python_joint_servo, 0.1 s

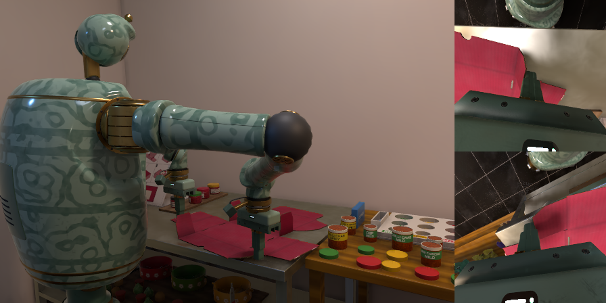R joints 92 61 -115 122 95 -79 82, 364 -271 882, 0 2 -100, -9 100 2, 0. L joints 83 26 -98 123 104 -101 136, 330 65 920, 0 -1 -100, -11 99 -1, 0. Torso joints 355. Base. Camera -266 -975 1273, 60 79 -12, 79 -61 -4
right.servo_j([1.601, 1.064, -2.006, 2.138, 1.652, -1.372, 1.438])
right.gripper.move(0.000)
left.servo_j([1.450, 0.458, -1.719, 2.140, 1.812, -1.769, 2.370])
left.gripper.move(0.000)
torso.move(0.355)
base.move(0.000, 0.000, 0.000)

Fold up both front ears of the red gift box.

right.servo_j([1.601, 1.065, -2.005, 2.139, 1.651, -1.370, 1.438])
left.servo_j([1.452, 0.372, -1.713, 2.077, 1.818, -1.760, 2.388])
